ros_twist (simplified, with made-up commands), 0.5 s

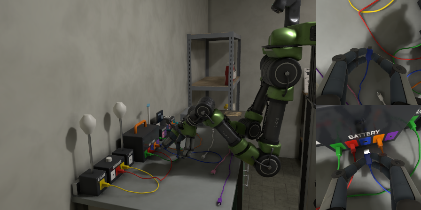R 594 177 57, 68 -13 -72, -15 -99 4, 9, tips 0 -13 145, 12 12 146, -12 14 145. L 463 323 82, 22 27 -94, 77 -64 0, 9, tips 0 15 144, 12 -11 145, -12 -11 145. Base. Camera 148 1360 526, 36 -91 -20, -93 -36 -4

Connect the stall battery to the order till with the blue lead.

right_twist: {linear: {x: 0.015, y: -0.003, z: -0.004}, angular: {x: 0.02, y: 0.30, z: 0.02}}
right_gripper: {position: 0.000}
right_thumb: {thumb_x: 0.000, thumb_y: 0.000, thumb_z: 0.000}
right_index: {index_x: 0.000, index_y: 0.000, index_z: 0.000}
right_middle: {middle_x: 0.000, middle_y: 0.000, middle_z: 0.000}
left_twist: {linear: {x: 0.001, y: -0.001, z: 0.000}, angular: {x: 0.00, y: 0.00, z: 0.00}}
left_gripper: {position: 0.000}
left_thumb: {thumb_x: 0.000, thumb_y: 0.000, thumb_z: 0.000}
left_index: {index_x: 0.000, index_y: 0.000, index_z: 0.000}
left_middle: {middle_x: 0.000, middle_y: 0.000, middle_z: 0.000}
cmd_vel: {linear: {x: 0.000, y: 0.000}, angular: {z: 0.000}}
